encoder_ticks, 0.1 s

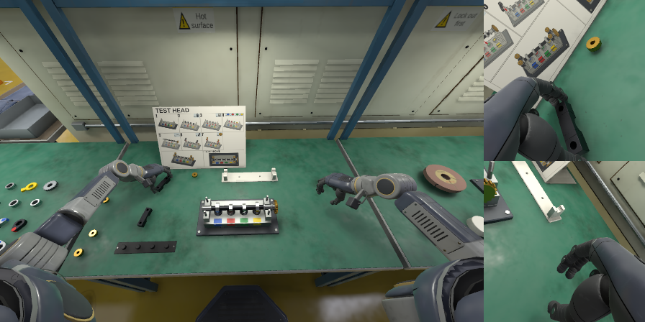R joints 89 64 -101 97 77 -49 -24, 448 -330 113, 0 0 -100, 86 51 0, 40, tips 15 20 124, 24 74 125, 7 74 125, -10 40 66, -21 39 60. L joints 57 56 -85 52 86 -43 -45, 584 360 20, 0 0 -100, -88 47 0, 83, tips 15 2 125, 24 -96 126, 6 -96 125, -10 -40 66, -21 -39 60. Torso joints 652. Base. Camera 111 -1 710, 66 -1 -75, -2 -100 0
3056,2779,902,3153,2927,1494,1775,40,15,20,124,24,74,125,7,74,125,-10,40,66,-21,39,60,2700,2690,1077,2637,3031,1557,1537,83,15,2,125,24,-96,126,6,-96,125,-10,-40,66,-21,-39,60,652,0,0,2048

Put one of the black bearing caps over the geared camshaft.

3056,2779,902,3153,2927,1494,1775,40,15,19,124,24,75,125,6,74,125,-10,40,66,-21,39,60,2701,2690,1079,2637,3033,1556,1531,69,15,-4,125,24,-90,126,6,-88,125,-10,-40,66,-21,-39,60,652,0,0,2048
